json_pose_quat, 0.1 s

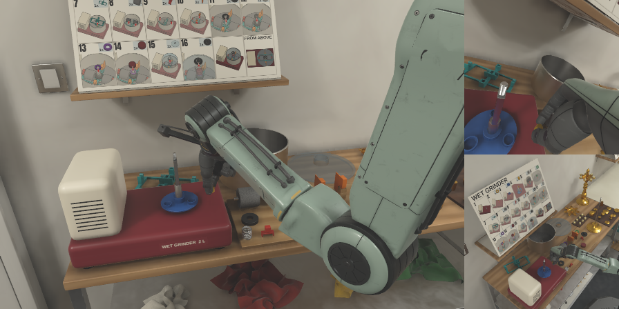R 533 -233 128, 17 2 -98, 16 -99 1, 1, tips 20 43 148, 22 71 150, 8 54 78, -13 51 69. Base. Camera 115 381 562, 45 -78 -43, -87 -49 -3
{"arm": {"position": [0.533, -0.233, 0.128], "rotation": [0.003, -0.993, -0.082, -0.087], "gripper": 0.001, "thumb": [0.020, 0.043, 0.148], "index": [0.022, 0.071, 0.150], "middle": [0.008, 0.054, 0.078], "ring": [-0.013, 0.051, 0.069]}, "base": [0.000, 0.000, 0.000]}

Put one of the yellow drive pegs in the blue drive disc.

{"arm": {"position": [0.561, -0.204, 0.127], "rotation": [0.005, -0.987, -0.130, -0.091], "gripper": 0.000, "thumb": [0.020, 0.049, 0.147], "index": [0.022, 0.066, 0.149]}, "base": [0.000, 0.000, 0.001]}
